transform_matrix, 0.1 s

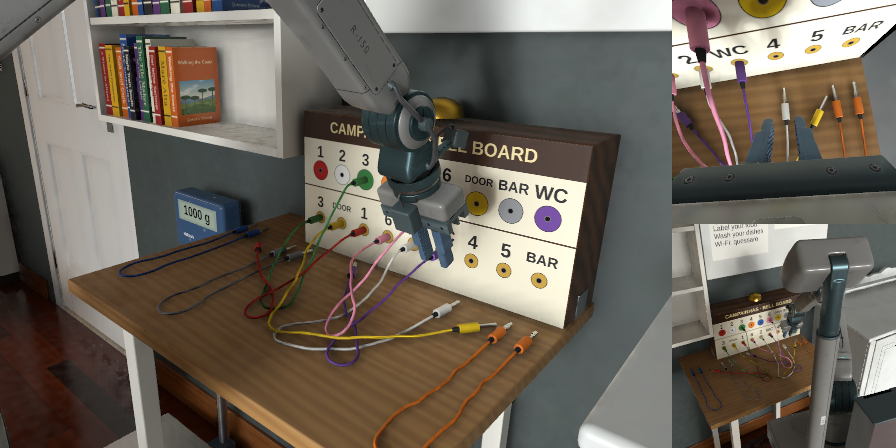R 714 -66 107, 44 5 -90, 10 -100 -1, 24. Camera 160 -542 394, 58 75 -32, 79 -61 1
matrix: 0.895 0.099 0.435 0.714 0.086 -0.995 0.048 -0.066 0.438 -0.005 -0.899 0.107; gripper: 0.024

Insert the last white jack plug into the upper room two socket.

matrix: 0.895 0.098 0.434 0.719 0.086 -0.995 0.048 -0.066 0.437 -0.006 -0.899 0.083
